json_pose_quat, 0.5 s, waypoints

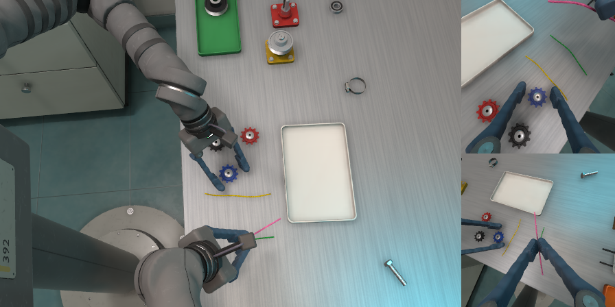R 450 -69 107, 46 24 -85, 38 -92 -6, 0. L 450 94 20, 26 -47 -84, -88 -48 0, 55. Camera 446 -183 959, 1 33 -94, 98 -17 -5
{"right": {"position": [0.450, -0.069, 0.107], "rotation": [0.081, -0.946, -0.178, -0.259], "gripper": 0.000}, "left": {"position": [0.450, 0.094, 0.020], "rotation": [0.142, 0.825, -0.491, 0.240], "gripper": 0.055}}

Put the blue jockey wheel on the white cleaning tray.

{"left": {"position": [0.451, 0.095, 0.017], "rotation": [0.144, 0.826, -0.491, 0.235], "gripper": 0.039}}
